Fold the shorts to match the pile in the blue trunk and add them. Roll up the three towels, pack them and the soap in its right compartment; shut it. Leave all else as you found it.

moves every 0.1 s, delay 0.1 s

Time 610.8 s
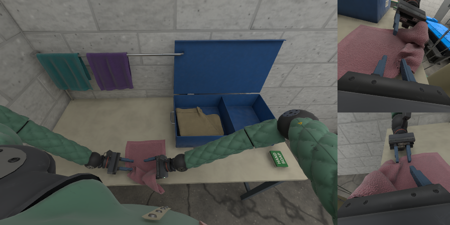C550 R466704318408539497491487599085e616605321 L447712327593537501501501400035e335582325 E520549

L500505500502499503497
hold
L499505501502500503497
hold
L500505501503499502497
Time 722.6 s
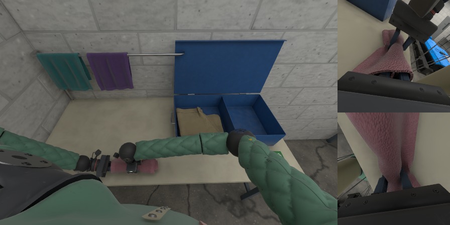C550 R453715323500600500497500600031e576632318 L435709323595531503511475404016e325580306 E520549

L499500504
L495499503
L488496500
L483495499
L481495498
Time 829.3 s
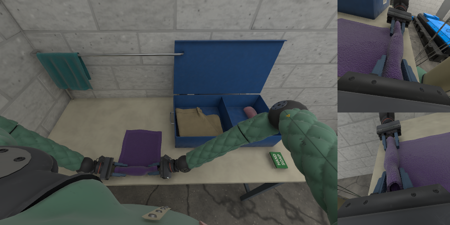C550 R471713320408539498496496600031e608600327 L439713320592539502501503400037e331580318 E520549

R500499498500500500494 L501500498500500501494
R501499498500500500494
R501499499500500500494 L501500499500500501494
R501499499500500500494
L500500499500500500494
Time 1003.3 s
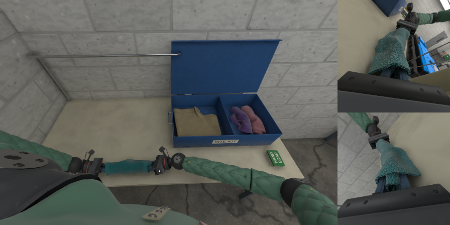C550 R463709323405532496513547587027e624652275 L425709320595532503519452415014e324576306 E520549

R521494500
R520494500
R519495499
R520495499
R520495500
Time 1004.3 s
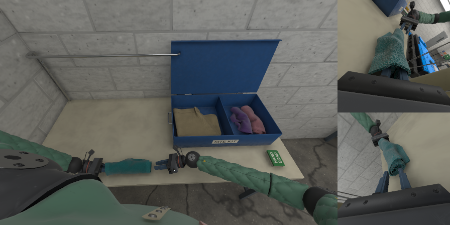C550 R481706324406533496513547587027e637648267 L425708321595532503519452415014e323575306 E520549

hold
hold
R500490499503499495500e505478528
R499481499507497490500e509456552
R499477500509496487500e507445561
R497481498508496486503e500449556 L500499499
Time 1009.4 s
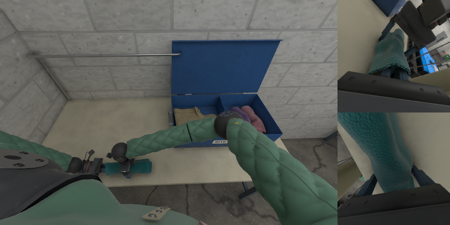C550 R444716324500600500496500600093e562616329 L426708320595532503519452415014e324575306 E520549

hold
R500499497500500500497
hold
R501499499501500500497
hold
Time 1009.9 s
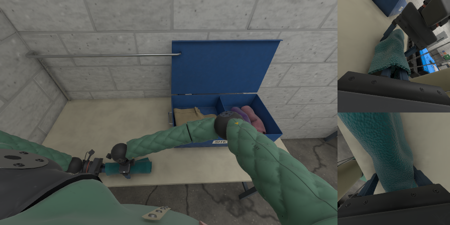C550 R444715323500600500496500600087e562616329 L426708320595532503519452415014e324575306 E520549

R501499499500500500497
hold
R501498499500500500497
hold
R500499499500500500497
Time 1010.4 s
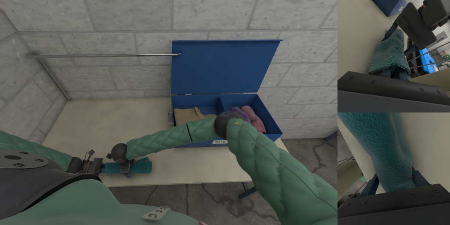C550 R444715323500600500496500600078e562616329 L426708320595532503519452415014e324575306 E520549

hold
R500499498500500500497
R501498499
R501498499500500501497
hold
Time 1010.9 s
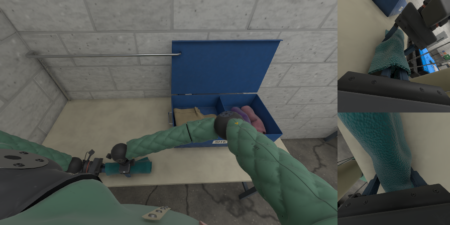C550 R444716323500600500496500600072e562616329 L426708320595532503519452415014e324575306 E520549

R501499498501500500497
hold
R500498499500500500497
hold
R501499499500500500497
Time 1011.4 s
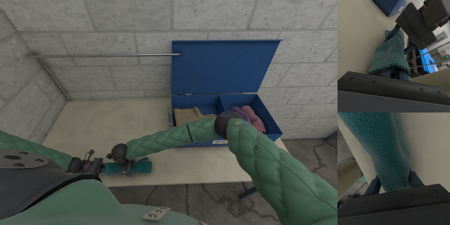C550 R444715323500600500496500600063e562616329 L426708320595532503519452415014e324575306 E520549

hold
R501499499500500500497
hold
R500498499500500500497
hold
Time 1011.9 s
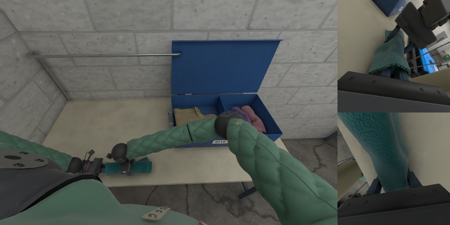C550 R444716323500600500496500600057e562616329 L426708320595532503519452415014e324575306 E520549

R500499499500500500497
R501499499
R501499498501500500497
hold
R501499499500500500497
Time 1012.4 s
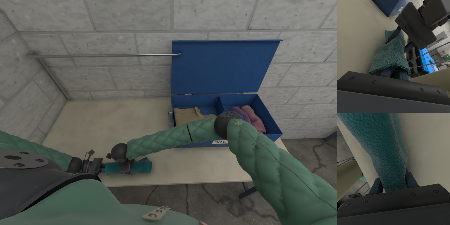C550 R444716323500600500496500600049e562616329 L426708320595532503519452415014e324575306 E520549

R501498499
R500498499500500500497
hold
R501499499500500500497
hold
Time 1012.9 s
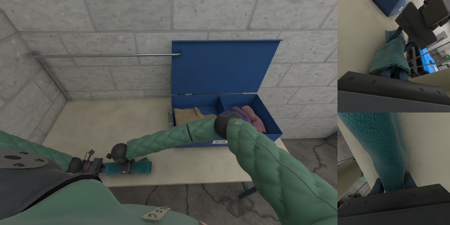C550 R444715323500600500496500600043e562616329 L426708320595532503519452415014e324575306 E520549

R501499499500500500497
hold
R500499499500500500497
hold
R501499499501500500497
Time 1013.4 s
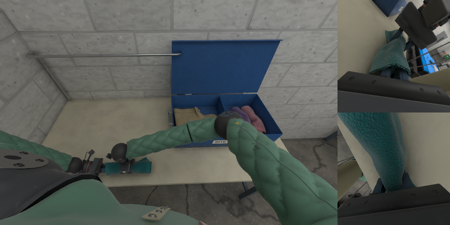C550 R444715323500600500496500600036e562616329 L426708320595532503519452415014e324575306 E520549

hold
R501499499500500500497
hold
R500500499500500500497
hold
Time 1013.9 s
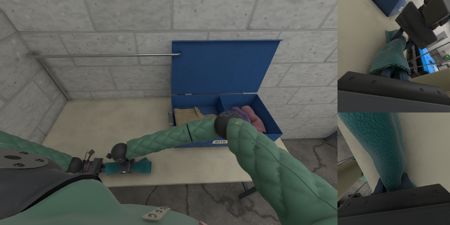C550 R444715323500600500496500600032e562616329 L426708320595532503519452415014e324575306 E520549

R501499499500500500497
R501499499
R501500499500500501497 L500499499501500500509
L500499500
R501499499501500500497 L500500501501500501512
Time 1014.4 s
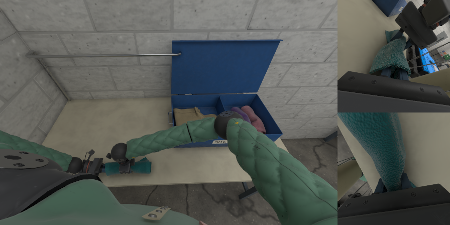C550 R444715323500600500496500600029e562616329 L426708320595532503519452414014e324575306 E520549

L500500502
R500500498500500500497 L499500502
L492498501
L485496499
L479494498
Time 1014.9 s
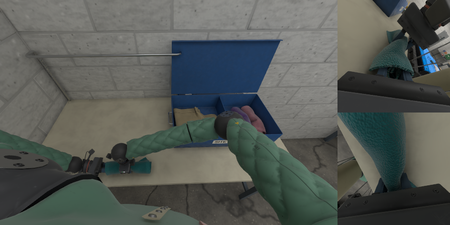C550 R443715323500600500496500600029e562616329 L425709321594533503520453414026e324575306 E520549

L478494498
L478494498
L480495498
L479494498
L480494498
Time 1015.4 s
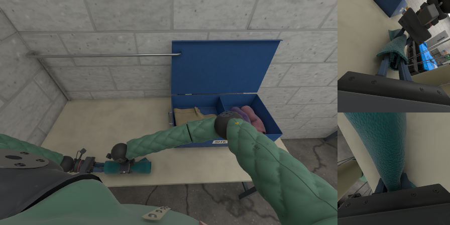C550 R444715323500600500496500600029e562616329 L414707321594533504520453414026e322569303 E520549

L479494498
L481495498
L487496498
L496497498
L500498499
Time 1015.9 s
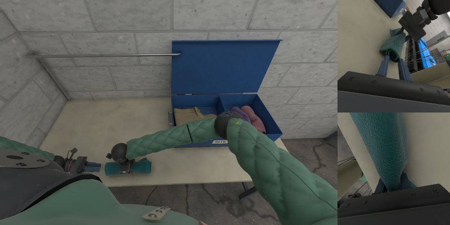C550 R444715323500600500496500600029e562616329 L404705320594533504520453414026e321565301 E520549

hold
hold
hold
R502481500
R504463501500501500500
R505455502
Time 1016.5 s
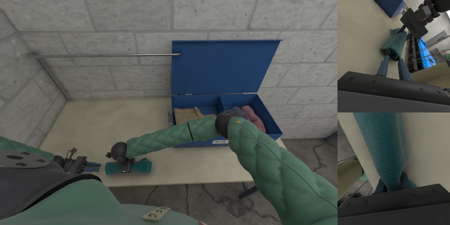C550 R444711323500600500496500600028e563615330 L404704320594533504520453414026e321565301 E520549

R507455502500502500500
R508455503501503500500
R511458504500503500500
R513460505500503500500
R515462505500504500500
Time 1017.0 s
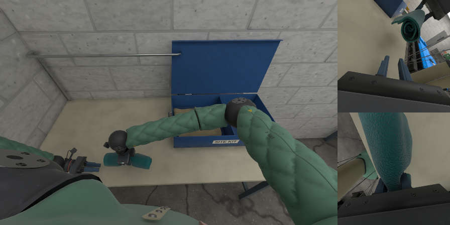C550 R448689325500600500500500600028e570604335 L404704320594533504520453414026e321565301 E520549

R516463505500505500500
R517463505500505500500
R518464506500505500500
R520465506500505500500
R522468508500506500500
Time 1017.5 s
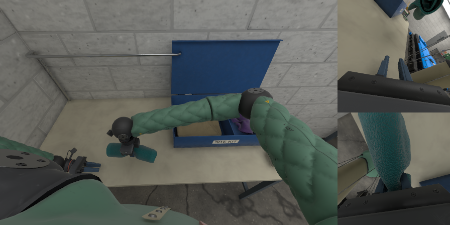C550 R457670329499600500508500600028e580594337 L404704320594533504520453414026e321565301 E520549

R524473509500507500500
R528478510499508500500
R531483512499509500500
R534487513500509500500
R536490514500510501500
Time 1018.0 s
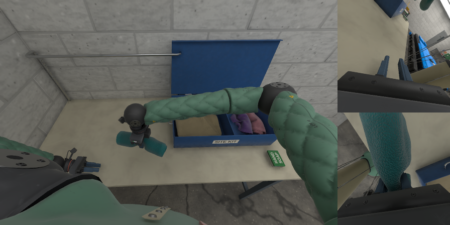C550 R470659335499600499522501598028e594587336 L404704320594533504520453414026e321565301 E520549

R538493516500510501500
R539494516499511501500
R539495517499511501500
R539495517500511501500
R539495516500511501500
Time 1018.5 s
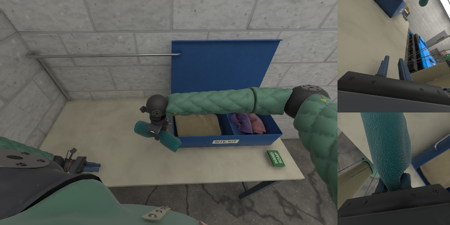C550 R489656344497600499540502592028e614585329 L403704320594533504520453414026e320565301 E520549

R540495516500511501500
R540495516500511501500
R539495516499511501500
R539495516499511501500
R540495517500511501500
